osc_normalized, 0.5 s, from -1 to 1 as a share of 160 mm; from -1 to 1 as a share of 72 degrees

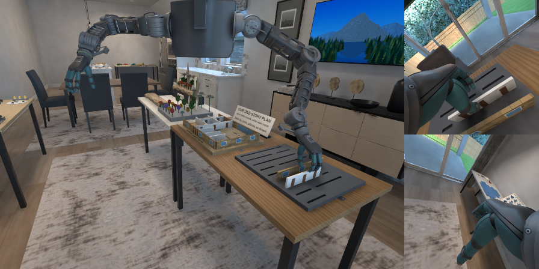R 391 -471 1207, 0 0 -100, 100 -1 0, 96, tips 15 -12 123, 21 106 124, 4 106 125, -13 107 122. L 390 521 916, 4 4 -100, -81 -59 -6, 35, tips 15 -22 125, 24 -71 125, 6 -72 125, -10 -40 66. Base. Camera 1232 195 1366, -92 -14 -37, -16 99 2

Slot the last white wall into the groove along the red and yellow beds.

[0.000, 0.000, 0.000, 0.000, 0.000, 0.000, -1.00, 0.000, 0.000, 0.000, 0.000, 0.000, 0.000, 0.000, 0.000, 0.000, 0.000, 0.000, 0.000, 0.003, 0.000, -0.149, 0.000, -0.007, 0.000, 0.50, -0.001, -0.037, 0.000, 0.001, 0.028, 0.000, 0.000, 0.032, 0.000, 0.000, 0.000, 0.000, 0.000, 0.000, 0.000]
